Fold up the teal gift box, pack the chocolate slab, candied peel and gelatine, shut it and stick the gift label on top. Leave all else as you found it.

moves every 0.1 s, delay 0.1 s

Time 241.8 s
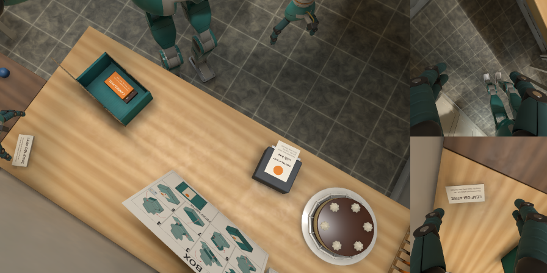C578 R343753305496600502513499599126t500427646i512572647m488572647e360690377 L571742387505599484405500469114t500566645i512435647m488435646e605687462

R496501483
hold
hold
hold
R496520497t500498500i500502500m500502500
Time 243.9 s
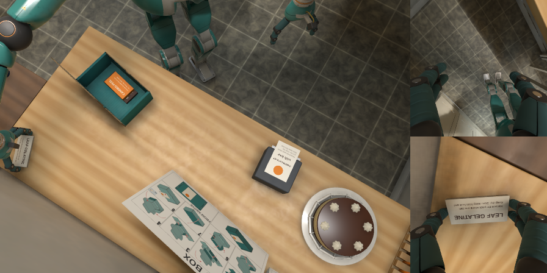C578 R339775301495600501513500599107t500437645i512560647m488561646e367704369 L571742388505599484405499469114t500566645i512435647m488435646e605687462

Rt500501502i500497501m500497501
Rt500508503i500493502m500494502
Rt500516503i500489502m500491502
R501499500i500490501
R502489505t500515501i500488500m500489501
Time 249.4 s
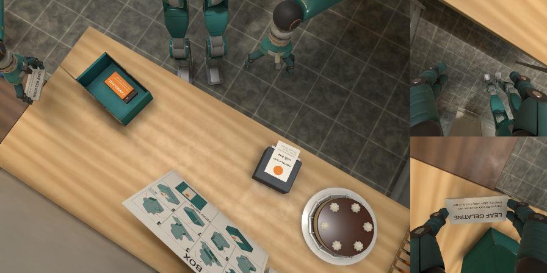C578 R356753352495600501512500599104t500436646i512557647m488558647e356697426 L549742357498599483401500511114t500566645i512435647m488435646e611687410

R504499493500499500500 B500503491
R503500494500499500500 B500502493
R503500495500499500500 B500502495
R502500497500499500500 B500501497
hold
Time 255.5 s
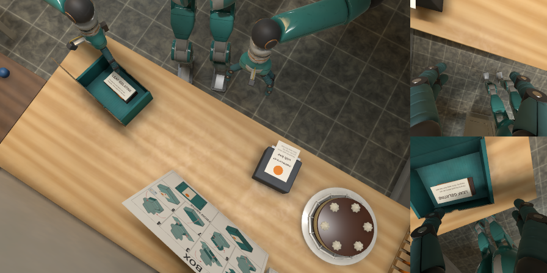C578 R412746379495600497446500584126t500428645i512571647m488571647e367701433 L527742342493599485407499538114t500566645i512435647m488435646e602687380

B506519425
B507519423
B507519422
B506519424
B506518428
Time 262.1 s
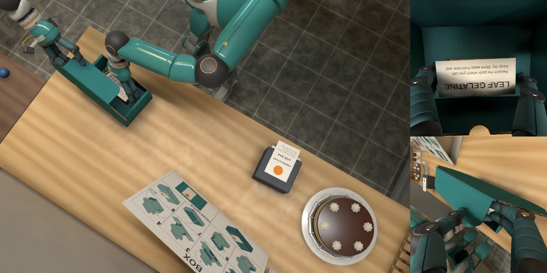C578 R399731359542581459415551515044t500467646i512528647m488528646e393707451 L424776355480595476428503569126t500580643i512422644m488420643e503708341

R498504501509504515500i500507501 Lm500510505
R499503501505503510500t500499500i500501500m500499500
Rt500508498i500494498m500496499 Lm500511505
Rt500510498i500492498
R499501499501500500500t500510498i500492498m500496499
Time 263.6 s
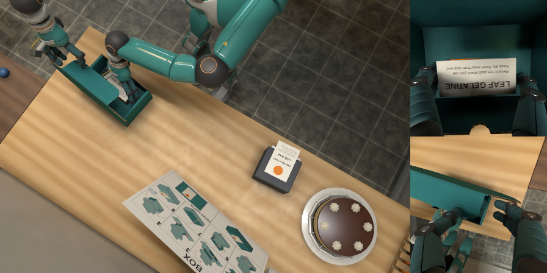C578 R395730360502598478406509533062t500458646i512537646m488537646e396696443 L424776355480595475428503569126t500580643i512422644m488421644e503708341

R494499497508497510500t500494499i500507500m500507500 Lm500511504
R494500496507494509500t500496500m500506500
R494500496507492509500t500494500i500509500m500508500
R494500496507491508500t500496501i500506500
R494502495506490504500t500495501i500507500m500507500
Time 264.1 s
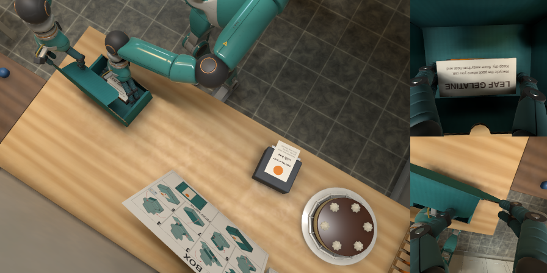C578 R392728359488599491403490522083t500446645i512547647m488546646e402690436 L424776355480595475428503569126t500579643i512422644m488421644e503708341

R494504494505489501500i500504500
R493506493504487496500t500495500i500506500m500507500 L500505501
R493509492502486492500t500498500i500505500 L501503501502499503500
R494511493498490488500 L501494501498496506500
R496511496495495486500t500503501i500501500m500501500 L502482503493493510500m500511504
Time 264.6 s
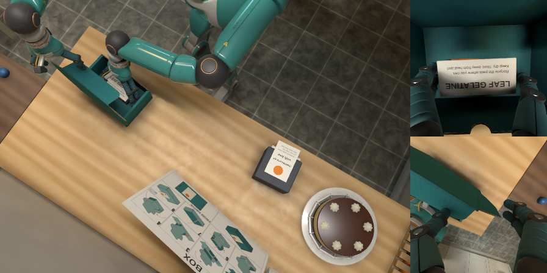C578 R389731356501600493400500500097t500440645i512554647m488554646e406689430 L424775355478594473426502567126t500579643i512422644m488426646e504708340

R497512499493499484500t500504501 L505467508491495511500m500505502
R498512499493501484500t500506501 L511459512492498508500t500495502i500505502m500505500
R499510499495501490500t500506501 L518459510497501504500t500487502i500513502m500510499
Rt500507501 L523463502501503501500t500487502
Rt500507501 L531475485505505500500t500487501i500512501m500509499e539481480
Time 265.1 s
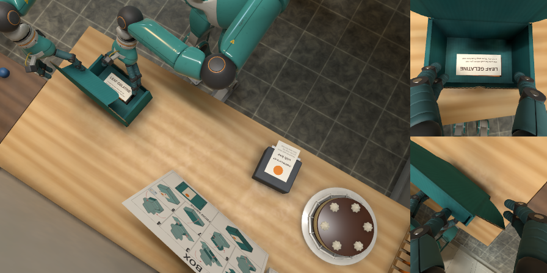C578 R389735355521596484402521497096t500441645i512554647m488554646e404693432 L431754358467587464425499566115t500568645i512432647m488440647e510697335

Rt500508501 L538487471508507499500t500491500i500512500m500503499
L541492465509509499500t500492500i500511500m500504500
Rt500507500 L540492465509510499500t500494500i500505500
Rt500507500 L533487464510510499500t500498500m500501500
L524481464511511499500t500496501i500507500m500509500
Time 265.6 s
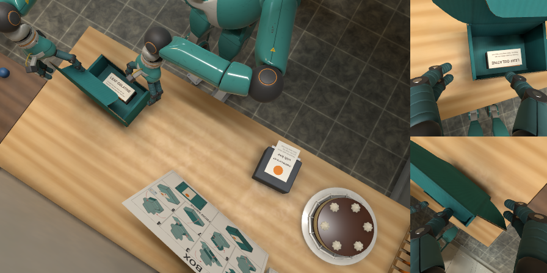C578 R389735355521596484402521497091t500446645i512554647m488554646e405693432 L451747341464592484436488576096t500557646i512444647m488445647e542692325

L507473467512512499500t500501500i500502500m500501500
L491467470512513500500t500493500i500506500m500506500
L480463472512514500500t500499499i500498500m500497500
Rt500504501 L477462474512514500500m500497500
Rt500503501 L476465477511513500500
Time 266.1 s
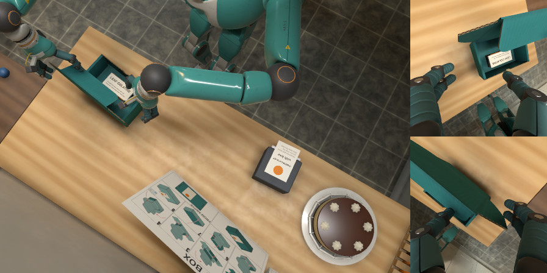C578 R389735355521596484402521498090t500447645i512554647m488554646e405693432 L447729326465592515456470584090t500554646i512447647m488448647e541688325

L475470478509512500500i500499500
L467486485506508500500
L458506493503503500500
Rt500503500 L466513498
L485507499
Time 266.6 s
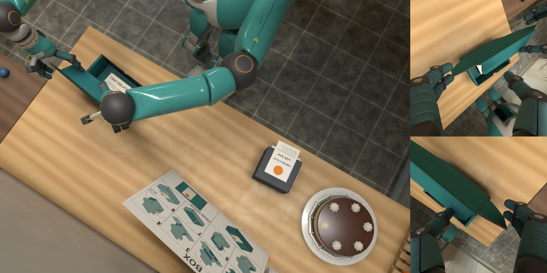C578 R389735355521596484402521498091t500446646i512554647m488554646e405693432 L430724321468590530467460585092t500555645i512446647m488446647e516687333

Rt500503500 L498502498
hold
Rt500502500
hold
Rt500501501 L499502499
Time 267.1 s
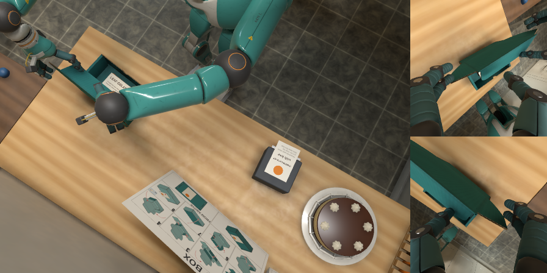C578 R389735355521596484402520498091t500446645i512554647m488554646e405693432 L429724320467590528466461586092t500555645i512446647m488446647e515687333

hold
hold
L499511501
R501502499500500500500 L498520502
R501502499 L498524502499500501500
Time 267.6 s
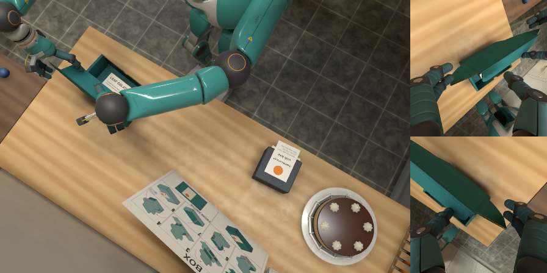C578 R389735355521596484402521497091t500446646i512554647m488554646e405693432 L429729321467590528466461586092t500555645i512446647m488446647e516689333

R500501499499500500500t500498500i500502500m500502500 L498521502499499501500
R500499498497503496500 L499514502
R499497498495506490500t500497499m500502500
R498496499494508488500t500498499
R498496498495508489500t500501500i500499500m500499500
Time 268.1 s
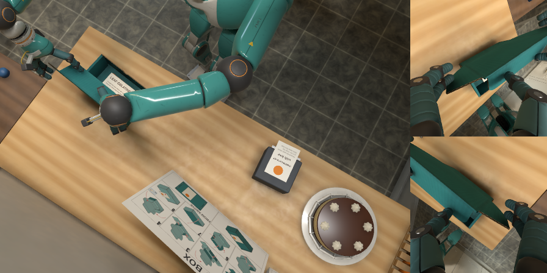C578 R389734355530592476405531502095t500443645i512555647m488556646e402695435 L429734322466590527466461586093t500556645i512446647m488446647e517692332

R499498495499510492500 Lt500499501
R500501493504512495500t500504500i500497500m500496500 Lt500497501
R502502496505512496500t500508501i500495501m500494501 L501503501502496499500t500492501i500504500m500503500
R503502501503511495500t500502500i500497500m500496500 L503503503505491499500t500491500i500505500m500504500
R502502504503511495500t500504500i500496500m500496500 L503503505505489498500t500492500
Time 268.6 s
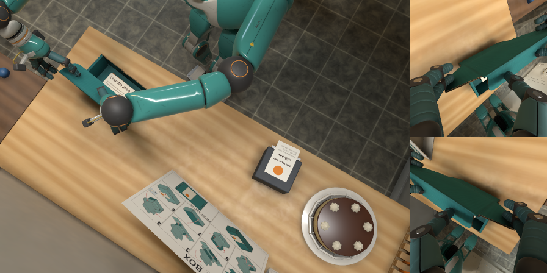C578 R389733353535589472412541522087t500448646i512552647m488552647e403696435 L429734322465589529461458582089t500554645i512449647m488447647e519693331

R503501504503510496500t500503500 L503503505505490497500m500504500
R505500503503509495500t500505500i500496500m500496500 L502502504505491498500t500494500
R505501502502508494500t500506500i500496500m500493500 L501502504506491499500i500501500
R505501502501508494500t500506500i500495500m500491500 L500502505506492500500m500504501
R505500501500507494500t500507500i500495500m500490500 L500502506506493501500t500495500i500503500m500506500
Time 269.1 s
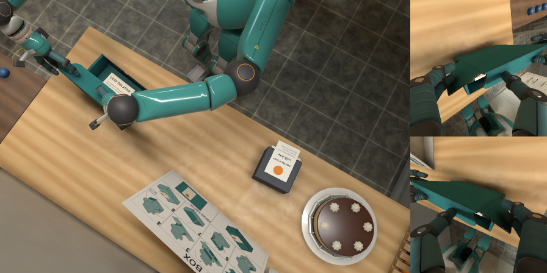C578 R391734355538587469421548538079t500452646i512547647m488550646e399699439 L430734325462587531448452570083t500549645i512451647m488448646e522694330

R506500500498506492500t500506500i500495500m500489500 L499501506507494503500
R507500499496505491500t500506500i500495500m500489500 L498501506508494506500i500503500m500507500
R507501499493505494500t500502500i500498500m500491501 L498501506505494509500
R506501500490505497500 L499501506501494510500t500497501i500502500m500508501
R506501501488506499500t500499500 L499501506499493511500i500502500
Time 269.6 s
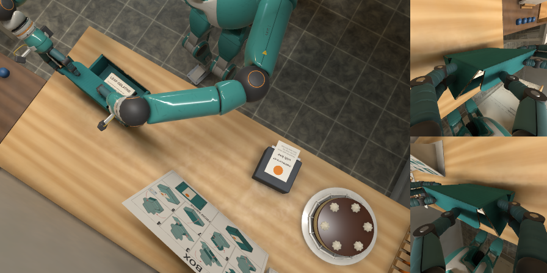C578 R394733355543579457430560540069t500457646i512542647m488545646e395706447 L430734327449579533447440561076t500546645i512454647m488450646e531699327

R506502500488507499500m500494500e490527527 L499502506498493512500t500497500i500503500
R505502500488507499500m500497500e493526525 L499502506498493512500t500496500i500504500m500509500
R504502500488506499500t500505500i500496500m500493500 L498503506499494511500i500504500m500509500
R503500499492503499500 L498501504499496507500t500496500i500504500m500509500
Lt500496500i500504500m500509500
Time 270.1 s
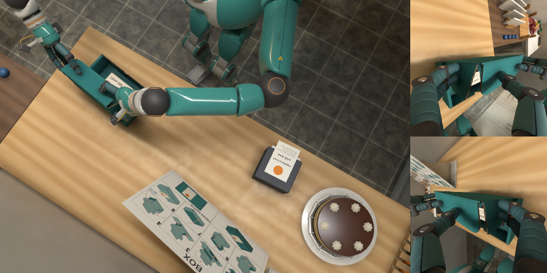C578 R396734355537569438434567535065t500459646i512542647m488541646e391717459 L430735329432569524452433557068t500542645i512459647m488455646e543703325

L498501501500500501500t500495500m500509500
R502501498499500500500 Li500503500
Lt500495500i500503500m500509500
Lm500508500
hold
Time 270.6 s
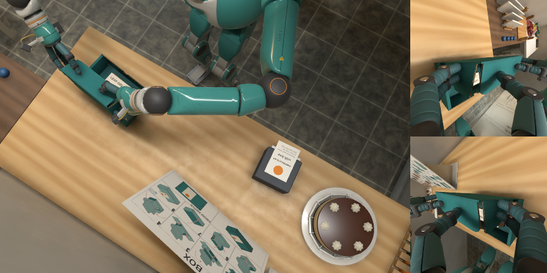C578 R396734355537569438435567535064t500461646i512542647m488541647e391717460 L429735329431568524453433557064t500540646i512461647m488457647e543703325

Lm500506500
Rt500500499i500497500m500497500
R503501499498499501500t500498500i500498500m500498500 L500502502499501501500
R506503503494500504500i500499500m500499500 L502503507495501504500t500497500i500501500m500504500
R509504506491500506500t500498500 L504505511491501507500t500498500m500503500e516499499
R510506508489500507500i500498500m500498500 L505506512490501508500t500499500i500499500
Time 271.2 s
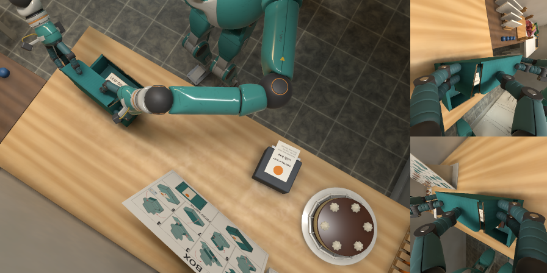C578 R397734356533567434432566532065t500459646i512542647m488541646e390720465 L430735331428567521456434560064t500540646i512460647m488457647e547703324

R510507508489500507500m500499500 L505507512490501508500m500502500
R510508508490500507500i500497500 L505508512490500508500t500501500
R510507508490499508500i500496500m500498500 L506509512490500508500t500500499
R509508508489499508500t500501500 L506509512491501508500t500498500i500503500m500504500
R509509507490499508500 L506510511491501507500t500495500i500505500m500506500
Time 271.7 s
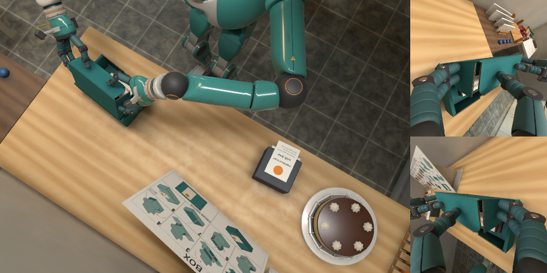C578 R402737361523559423422559521067t500458645i512542647m488541646e390728478 L434738336419558509465441573066t500541645i512459647m488457647e556704325

R510510508491498508500i500495500 L506511512490502506500
R510511508493497509500m500498501 L506513512489503505500
R509512508494496510500i500495500 L507513511489503504500i500503500m500504500
R509513507494496510500i500494500m500497501 L506514511489503503500t500498500i500502500m500503500
R509513507493497510500 L506514511489503503500t500499500i500501500m500501500
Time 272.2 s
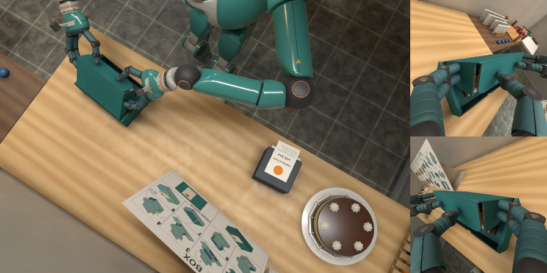C578 R406742366517551416412547511066t500459645i512542646m488541647e392733487 L438743341414550501474453584063t500539645i512460646m488459647e562711326

R508511506494497509500m500497500 L505512510491503503500
R506507503 L502507506t500501500i500501500m500500499
Ri500494500
Ri500493500m500497499 L499501501500500500500m500501500
Lt500499500i500505500m500503500
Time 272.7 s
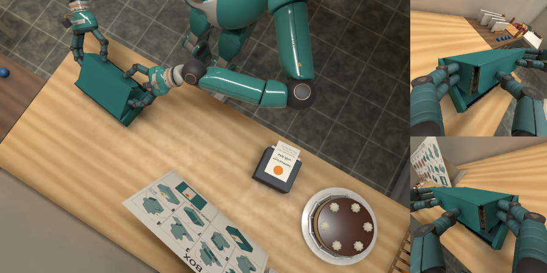C578 R408745369514548413408538506066t500458645i512542646m488541647e394736491 L440746344412548498478462590066t500540645i512457646m488457646e564715327

Ri500492500 Lt500496500i500508500m500506501
R502502498500499501500m500497499 L499502502499500499500m500506500
R504504499502499504500 L500504503497501497500
R505506500503498506500i500491501m500497500 L500506504496501496500i500505500
R505507500503498506500i500491500 L500507505495500495500t500498500i500504500m500503500
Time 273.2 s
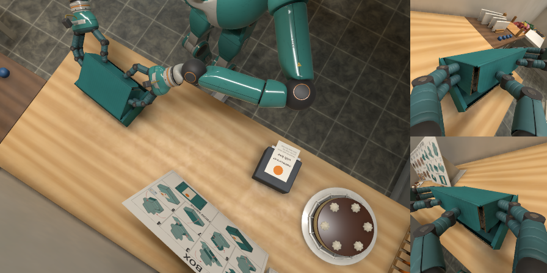C578 R408746369512550414406535507065t500458645i512542646m488539646e393735491 L441747344413550497477466591063t500539645i512458646m488459647e563715327

R506508500504498507500i500491500 L500508506494500495500t500499500i500503500m500501500
R506508500504498507500t500502501 L500508505494501495500t500501500i500502500m500499500
R505508500503498507500m500499500 L500508504495501495500
R505509500503499507500i500490499 L500508504495501495500m500499500e491497498
R504507500503499506500 L500507504495501496500t500501500m500499500e492497499
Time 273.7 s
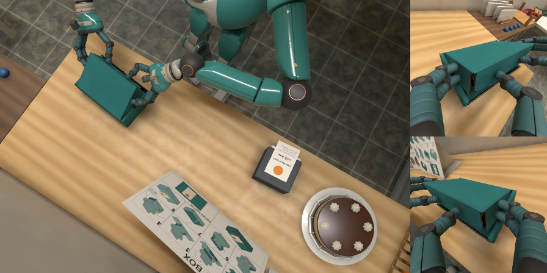C578 R410750371507556418403522507064t500459646i512541647m488539646e393735489 L442751346418557491474478594065t500539645i512456646m488459647e560714326

R503504499m500500501 L499504503t500499500i500505500m500502500
R502502498i500489499m500501500 Lt500498500i500509500m500504500
Rt500501499 Lt500496500i500508500
Rm500501500
R502502498501499502500 L499502502499501499500t500498500i500507500m500502500
